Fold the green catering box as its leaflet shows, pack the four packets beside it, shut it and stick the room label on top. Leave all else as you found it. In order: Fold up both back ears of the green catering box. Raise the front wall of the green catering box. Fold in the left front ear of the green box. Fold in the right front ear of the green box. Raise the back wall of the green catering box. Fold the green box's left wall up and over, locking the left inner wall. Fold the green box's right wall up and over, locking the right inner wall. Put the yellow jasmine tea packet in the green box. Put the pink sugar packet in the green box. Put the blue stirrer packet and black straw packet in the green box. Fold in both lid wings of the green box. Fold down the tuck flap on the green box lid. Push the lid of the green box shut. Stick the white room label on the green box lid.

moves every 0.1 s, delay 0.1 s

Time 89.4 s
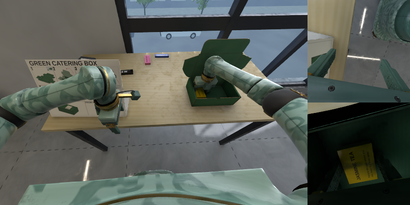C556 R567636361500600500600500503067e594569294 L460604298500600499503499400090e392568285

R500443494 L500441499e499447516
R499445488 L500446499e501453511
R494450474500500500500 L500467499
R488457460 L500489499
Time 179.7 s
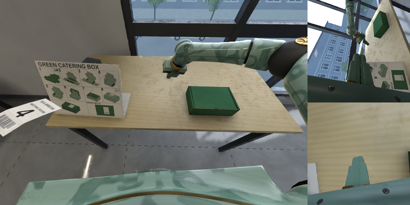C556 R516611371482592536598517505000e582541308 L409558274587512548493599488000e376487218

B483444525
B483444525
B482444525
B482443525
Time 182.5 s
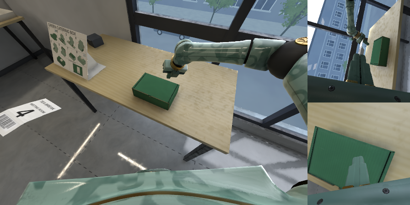C556 R516611371482592536598517505000e581541308 L409558274587512548493599488000e376487218

B495487506
B497490505
B498492503
B498495502
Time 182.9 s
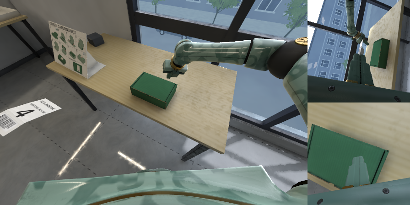C555 R516610371482592536598517505000e581541309 L409558274587512548493599488000e376487219

hold
hold
hold
hold
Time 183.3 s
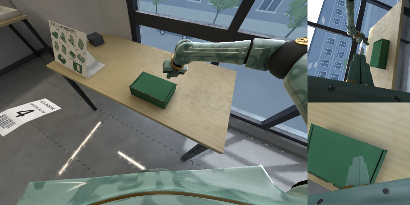C556 R516610371482592536598517505000e582541308 L409558274587512548493599488000e376487219

hold
hold
hold
R504500495 L504518518
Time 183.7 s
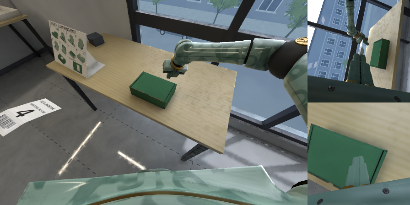C556 R516611371482592536598517505000e582541308 L409558274587512548493599488000e376487218

R507500491 L510536535
R505500494 L520544536
L530544529
L540540523e478551516
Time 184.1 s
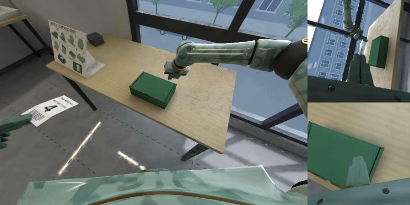C556 R518611368482592536598517505000e585541307 L414570285587511547494599488000e366500225

L545536522
L548533524500500501500
L549530526
L547526529
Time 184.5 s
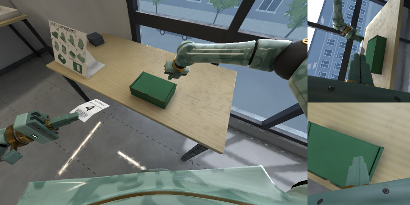C556 R518611368482592536598517505000e584541307 L433587296588511547494599488000e358527230

L545523534500498501500
L545520540
L547518542
L546517543
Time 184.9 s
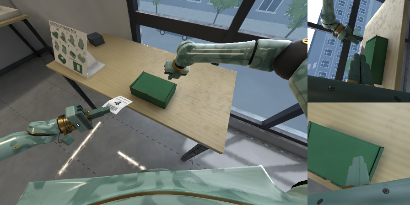C555 R518610368482592536598517505000e585541308 L453598310587511547494599488000e362566232

L543517543
L541516544
L540514546500500501500
L539513548
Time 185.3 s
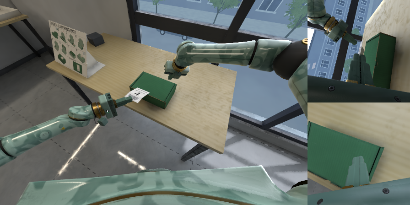C556 R518611368482592536598517505000e584541307 L472605329587511548494599488000e375581253

L537513549
L536513550
L534511547
L521506529
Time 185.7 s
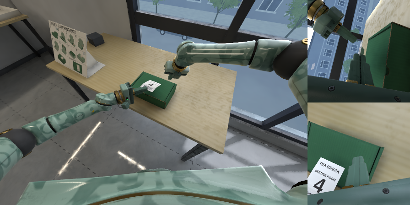C556 R518611368482592536598517505000e584541307 L488611351587511547494599488000e394586273

L507502509
L500500500500500501500
hold
hold
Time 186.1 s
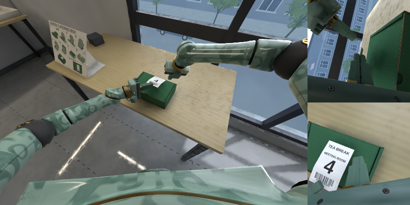C556 R518611368482592536598517505000e585541307 L493613358587511547494599488000e402587279

R489503508 L499511500
R476505516 L498521500
R470507519 L498524499
R471509518 L499522497
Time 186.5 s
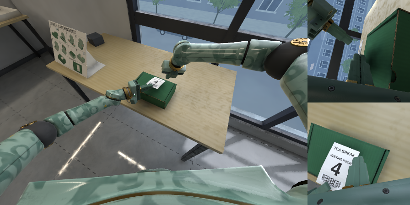C556 R513612372482592536598518505000e578542309 L493617358587512547493599488000e403589278

R475516515 L499513497
R479520512 L500504499
R487520506
R495518501
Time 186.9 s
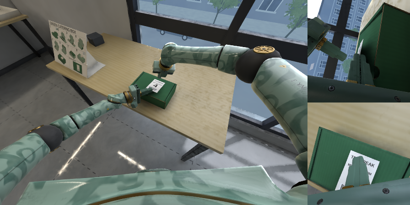C556 R502618379482592535598518505000e563549312 L492624358587512547493599488000e406592276

R499516499 L500499499
R499515498
R500509499
L500499499500500500510
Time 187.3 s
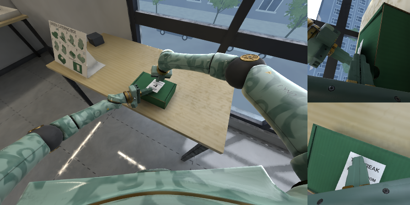C556 R500626379482592536598518505000e560553311 L492624358587512547493599488000e406592276

L500499499500500500509
hold
L500500500
hold
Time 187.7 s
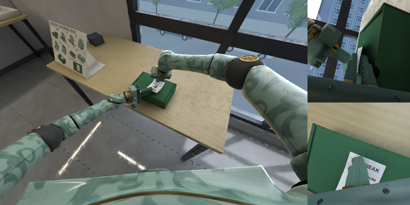C556 R500626379481591536598518505000e560554311 L492624358587512548493599488008e406592276

hold
hold
hold
L493498496e490496499
L485497492
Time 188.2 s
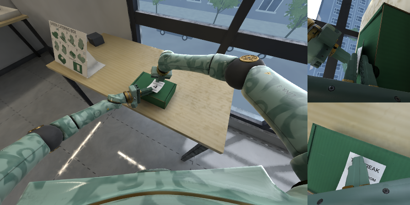C556 R500626379481591536598518505000e560554311 L492624358587512547493599488008e406592276

L481497490
R500502499 L480494491
R497495494 L471486494
R493488487e505486502 L460476498500500500506
